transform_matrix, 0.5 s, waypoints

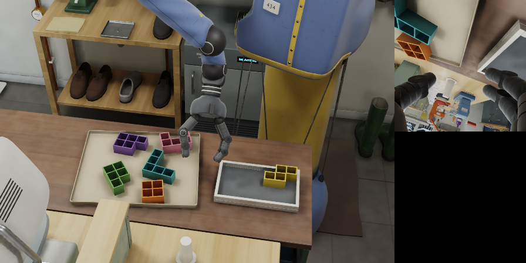R 705 8 117, 64 25 -73, -57 79 -24, 78, tips 0 -51 176, 15 49 178, -15 49 178. Base. Camera 1671 592 1266, -62 -39 -68, -53 85 1
matrix: -0.514 -0.569 0.642 0.705 -0.565 0.788 0.246 0.008 -0.646 -0.236 -0.726 0.117; gripper: 0.078; thumb: 0.000 -0.051 0.176; index: 0.015 0.049 0.178; middle: -0.015 0.049 0.178
base: 0.000 0.000 0.000

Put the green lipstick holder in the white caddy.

matrix: -0.552 -0.761 0.340 0.811 -0.802 0.597 0.035 -0.158 -0.229 -0.253 -0.940 0.102; index: 0.015 0.050 0.178; middle: -0.015 0.050 0.178
